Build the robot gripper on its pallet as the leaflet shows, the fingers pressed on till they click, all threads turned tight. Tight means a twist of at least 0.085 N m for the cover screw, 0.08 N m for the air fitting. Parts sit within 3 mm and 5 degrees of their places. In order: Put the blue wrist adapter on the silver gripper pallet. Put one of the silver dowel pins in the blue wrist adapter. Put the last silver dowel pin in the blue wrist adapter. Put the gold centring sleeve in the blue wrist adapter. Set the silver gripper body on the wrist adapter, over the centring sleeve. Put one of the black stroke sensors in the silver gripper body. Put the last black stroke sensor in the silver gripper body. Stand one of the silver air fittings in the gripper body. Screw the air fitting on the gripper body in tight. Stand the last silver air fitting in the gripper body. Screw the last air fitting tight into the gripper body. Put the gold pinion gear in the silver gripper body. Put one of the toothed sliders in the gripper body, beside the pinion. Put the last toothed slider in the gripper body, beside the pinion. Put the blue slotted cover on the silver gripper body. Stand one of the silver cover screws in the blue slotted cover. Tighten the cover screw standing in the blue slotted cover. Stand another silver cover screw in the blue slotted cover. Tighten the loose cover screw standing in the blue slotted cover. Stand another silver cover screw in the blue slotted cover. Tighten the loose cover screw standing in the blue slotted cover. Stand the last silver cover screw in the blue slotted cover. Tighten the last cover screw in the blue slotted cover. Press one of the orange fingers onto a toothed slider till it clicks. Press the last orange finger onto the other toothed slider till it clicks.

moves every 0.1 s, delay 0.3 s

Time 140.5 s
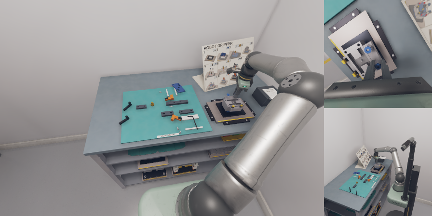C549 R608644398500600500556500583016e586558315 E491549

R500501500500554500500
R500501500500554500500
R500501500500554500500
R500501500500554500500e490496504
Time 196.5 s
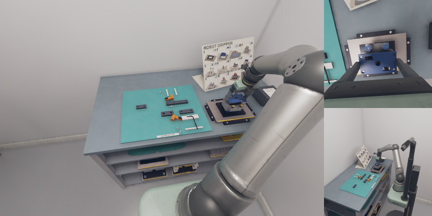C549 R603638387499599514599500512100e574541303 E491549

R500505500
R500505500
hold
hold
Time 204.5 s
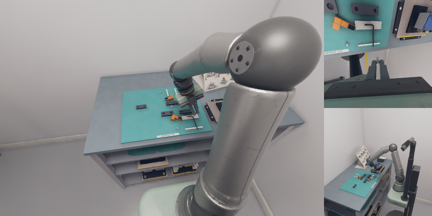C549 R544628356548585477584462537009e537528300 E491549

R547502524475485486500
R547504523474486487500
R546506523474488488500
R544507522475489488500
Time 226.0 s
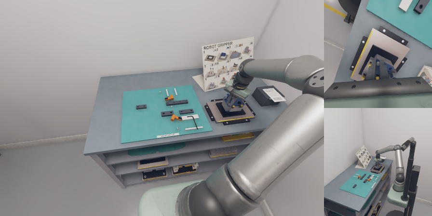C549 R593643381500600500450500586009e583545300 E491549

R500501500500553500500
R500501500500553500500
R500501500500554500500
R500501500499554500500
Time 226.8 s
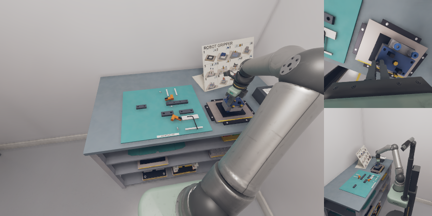C549 R593643380500600500594500535009e570540305 E491549

R500501500500553500500
R500501500500553500500
R500501500500554500500
R500501500499554500500
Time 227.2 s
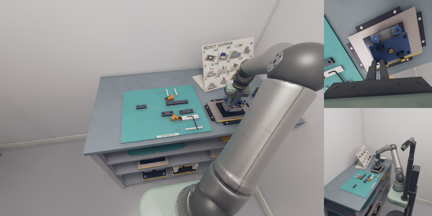C549 R593643381500600500590500456009e564539308 E491549

R500501500500553500500e491500506
R500501500500553500500
R500501500500553500500
R500501500500553500500
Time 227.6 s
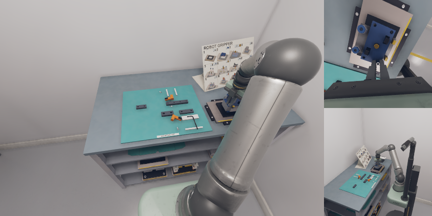C549 R593643380500600500538500408009e559538311 E491549

R500501500500554500500
R500501500499554500500
R500502500499553500500
R500502500500552499500
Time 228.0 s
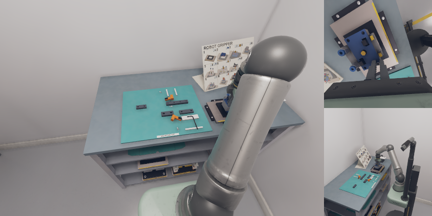C549 R593643381499600500459500409009e553538313 E491549

R500502500500549499500e491502505
R500502500500542500500
R500501500500525500500
hold
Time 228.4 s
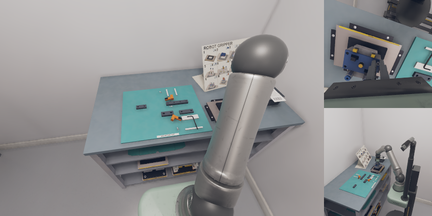C549 R593643381500600500406500465009e548539316 E491549

hold
hold
R500501500500500500510
R500501500500500500506
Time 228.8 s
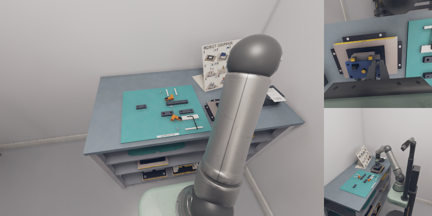C549 R593643381500600500401500487009e547539317 E491549

hold
hold
R500499500500496500500
R500498500500490500500
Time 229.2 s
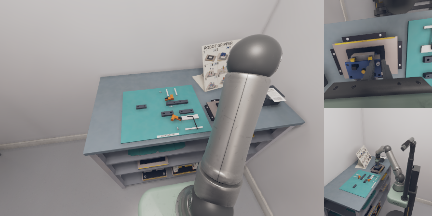C549 R593643381500600500401500487015e547539317 E491549

R500497500500479500500
R500497500500466500500
R501498500500456500500
R500499500500450500500
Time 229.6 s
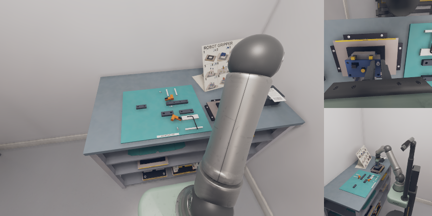C549 R593642381500600500404500470015e548539316 E491549

R500499500500447500500
R500499500500446500500
R500500500500447500500
R500500500499447500500
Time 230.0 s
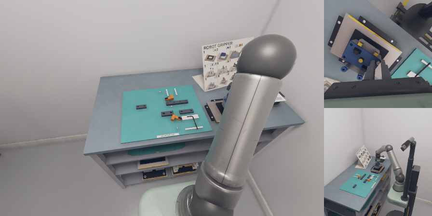C549 R593642380500600500458500409015e552538313 E491549

R500500500499446500500e515500493
R500500500500446501500
R501500499500447501500
R500500500500447500500
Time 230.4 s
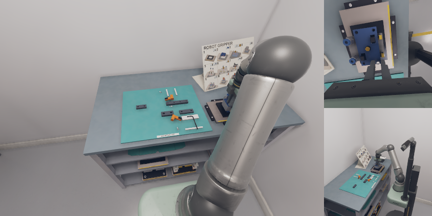C549 R593642381500600500529499404015e558538311 E491549

R500500500500446500500
R500500500500446500500
R500500500500447500500
R500500500500447500500
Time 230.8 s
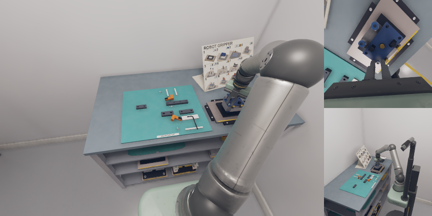C549 R593642380500600500594500465015e563538308 E491549

R500500500500446501500
R500500500500446501500e516504493
R500500500500446500500
R500500500500446500500
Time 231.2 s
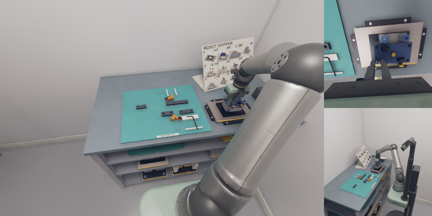C549 R593642380499600500589501545015e568539305 E491549

R499500500500447500500
R500500500501447500500
R500500500500446500500e517507492
R500500500500446500500
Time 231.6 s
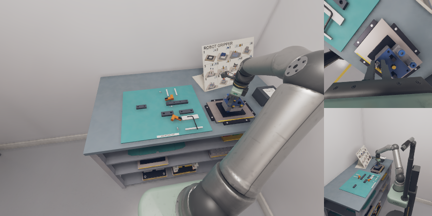C549 R593642380500600500528500596015e575541303 E491549

R501501500500449500500
R500502500500451500500
R500503500500458500500
R500503500500469500500
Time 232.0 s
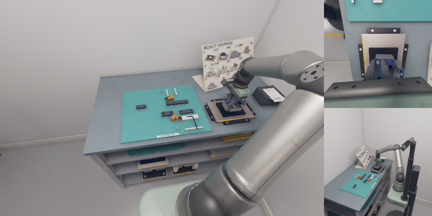C549 R593641380500600500458500591015e582544300 E491549

R499503500500479501500
R500502500500487501500
R500501500500494500485
R500500500500498500500
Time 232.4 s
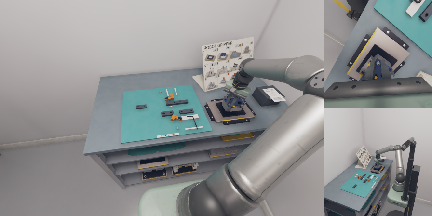C549 R593643380500600500419500559015e586547298 E491549

hold
hold
R500500500500510500500
R500500500500527500500
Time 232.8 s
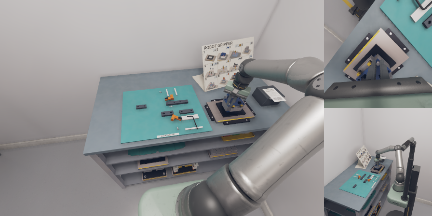C549 R593643380500600500416500554009e587547298 E491549

R500500500500542500500
R500500500500549499500e487493505
R500501500500552499500
R500501500500553500500
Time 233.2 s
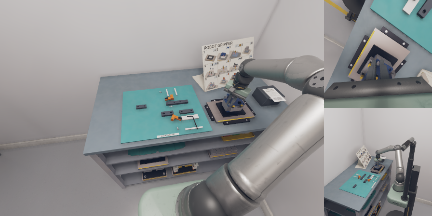C549 R593643380499600500442500581009e583545300 E491549

R500501500500554500500
R500501500500554500500
R500501500499553500500
R500501500499553500500
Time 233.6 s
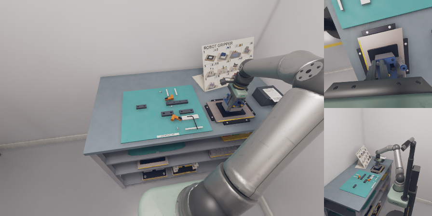C549 R593643380500600500529500596009e577542302 E491549

R500501500500553500500
R500501500500554500500
R500501500500553500500
R500501500499553500500e490498506
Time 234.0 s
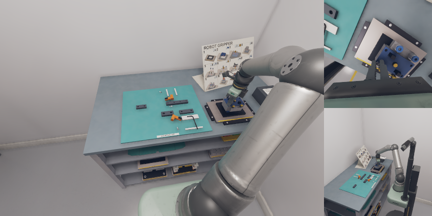C549 R593643380500600500585500553009e570540305 E491549

R500501500499553500500
R500501500500553500500
R500501500500554499500
R500501500500553499500
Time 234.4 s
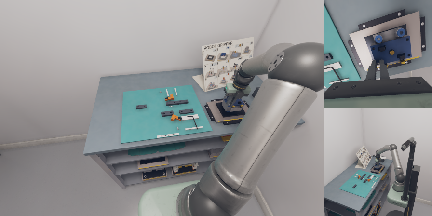C549 R593643380499600500597501475009e565539308 E491549

R500501500500553500500
R500501500500553500500
R500501500500554500500
R500501500500553500500e491501505
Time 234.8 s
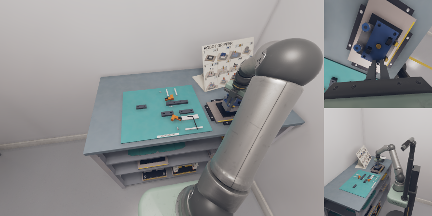C549 R593643380500600500538500408009e559538311 E491549

R500501500500553500500
R500501500500553500500
R500501500499554500500
R500501500499554500500
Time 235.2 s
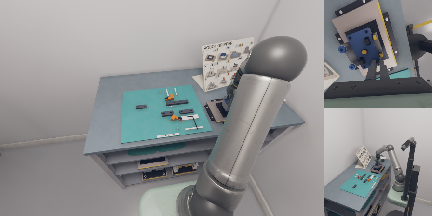C549 R593643381500600500469500405009e554538313 E491549

R500501500500551500500
R500501500500546499500
R500501500500533499500
R500501500500516500500
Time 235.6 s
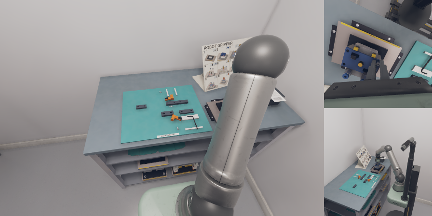C549 R593643380499600500409499458009e548539317 E491549

hold
hold
R500501500500499500510
R500501500500499500506
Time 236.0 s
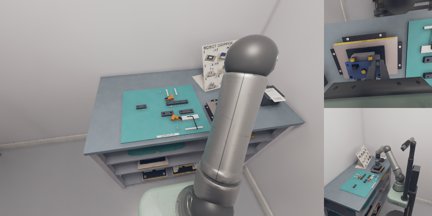C549 R593643380500600500401500488009e546540318 E491549

R500501500
hold
R500500500500499500500
R500499500500493500500
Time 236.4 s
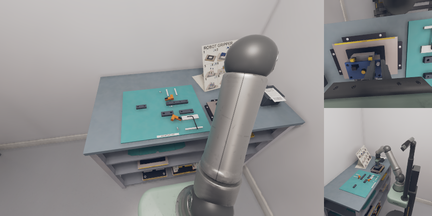C549 R593643380500600500401500487015e546540318 E491549

R500497500500485500500
R500496500500473500500
R500497500500461500500e512497492
R501498500500453500500
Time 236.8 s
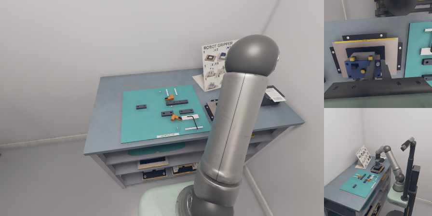C549 R593643380500600500403500476015e546539317 E491549

R501499500500448500500
R499500501500446500500
R499500500500447501500
R500500500500447501500
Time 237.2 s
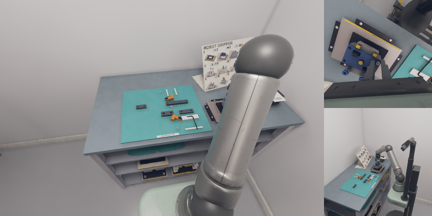C549 R593642380500600500449500414015e552538314 E491549

R500499500500446500500
R500499500500446500500
R500500500500447500500
R500501500500447500500
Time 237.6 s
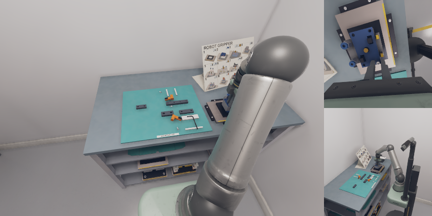C549 R593642380500600500529500404015e556538311 E491549

R500500500500446500500e515501492
R500500500500446501500
R501500500500447501500
R500500500500447500500
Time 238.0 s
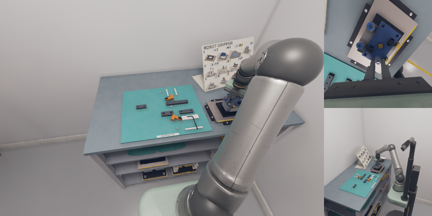C549 R593642380500600500585500447015e562538308 E491549

R499500500500446500500
R499500500500446500500
R500500500500447500500
R500500500500447500500
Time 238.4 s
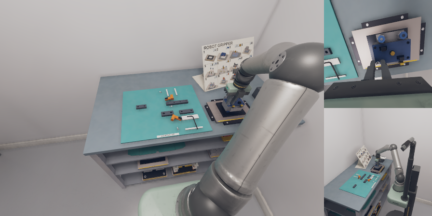C549 R593642381500600500593500536015e567539306 E491549

R500500500500447500500e517505493
R500500500500446500500
R501500500500446500500
R500500500500446500500
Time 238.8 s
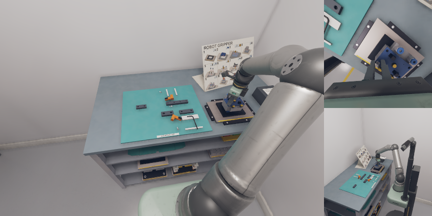C549 R593642380500600499547500588015e574541303 E491549

R500500500500447501500
R500501500500450501500
R500503500500454500500
R500503500501463500500
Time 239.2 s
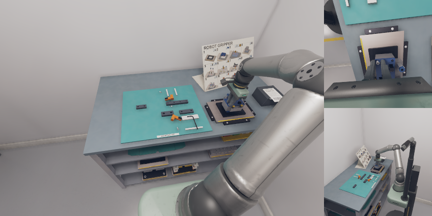C549 R593642380500600499467500594015e580543300 E491549

R500503500500474500500
R500502500500484500500
R500501500500490500485
hold
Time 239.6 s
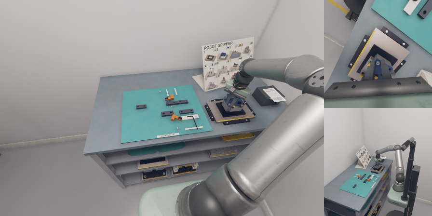C549 R593643380500600500421500562015e585546299 E491549

hold
hold
R500500500500503500500
R500501500500518500500
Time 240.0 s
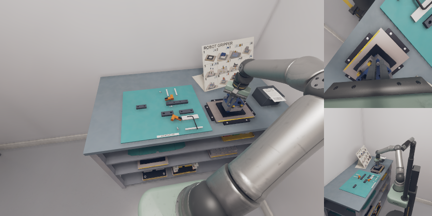C549 R593643380500600500416500554009e586546299 E491549

R500501500500535500500e492496503
R500501500500546500500
R500501500500552500500
R500501500500553500500
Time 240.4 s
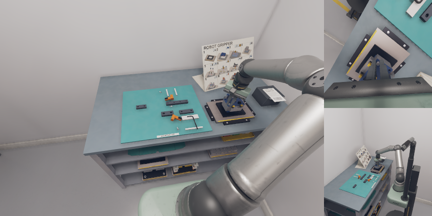C549 R593643380500600500434500575008e584545299 E491549

R500501500500553500500
R500502500499554500500
R500502500499553499500
R500502500500553499500
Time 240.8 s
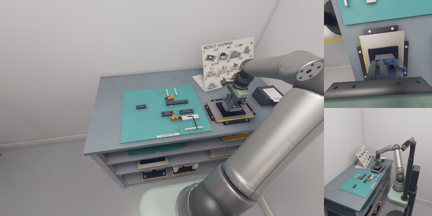C549 R593643380499600500519500598008e577542302 E491549

R500502500500553500500e489497506
R500502500500554500500
R500502500500554500500
R500502500500553500500
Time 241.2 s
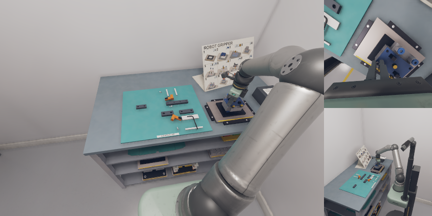C549 R593643380500600500578500562009e571540305 E491549

R500502500499553500500
R500502500499553500500
R500502500500553500500
R500502500500553500500
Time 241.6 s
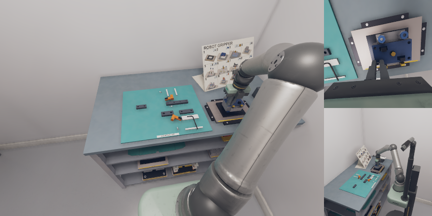C549 R593643380500600500597500475008e564539308 E491549

R500502500500553500500e491500505
R500502500500554500500
R500502500500554500500
R500502500500553500500
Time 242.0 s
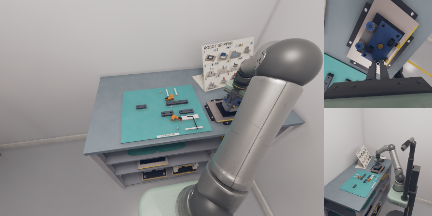C549 R593643380500600500557500418008e559538310 E491549

R500502500500553500500
R500502500499553500500
R500502500499553500500
R500502500500553500500
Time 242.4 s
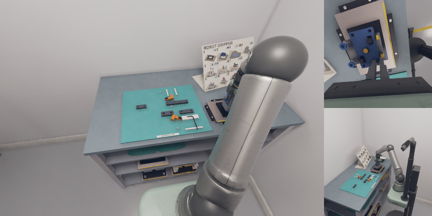C549 R593643380500600500468500405008e554538313 E491549

R500502500500553499500
R500502500499549499500e491502506
R500502500499542500500
R500502500500525500500
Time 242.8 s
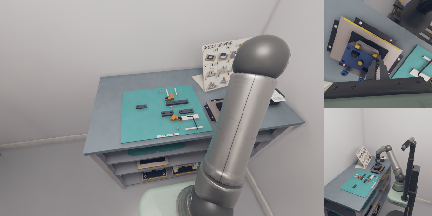C549 R593643380500600500414500449008e548539317 E491549

hold
hold
hold
R500502500500500500510
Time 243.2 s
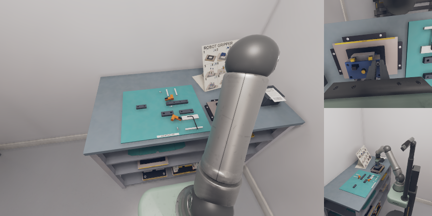C549 R593643380500600500401500487008e546540318 E491549

R500502500500500500506
R500501500500499500500
hold
R500500500500496500500
R500498500500490500500
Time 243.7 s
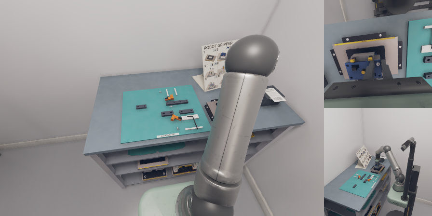C549 R593644380500600500401500487014e546540318 E491549

R500497500500479500500
R500497500500466500500
R500498500500456500500
R500498500500450500500
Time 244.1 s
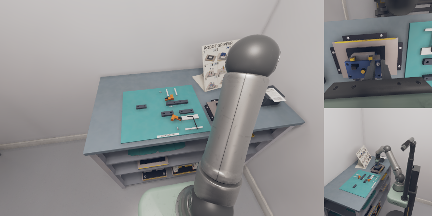C549 R593643380500600500403500476014e547539317 E491549

R500499500500447500500
R500500500500446500500
R500500500500447501500
R500500500500447501500
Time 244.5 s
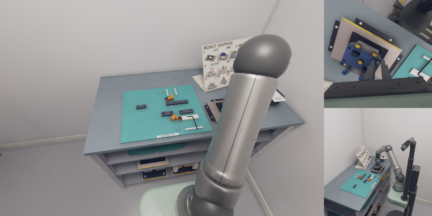C549 R593642380500600500449500414014e551538314 E491549

R500500500500446500500
R500500500500446500500
R500500500500447500500e514500493
R500500500500446500500
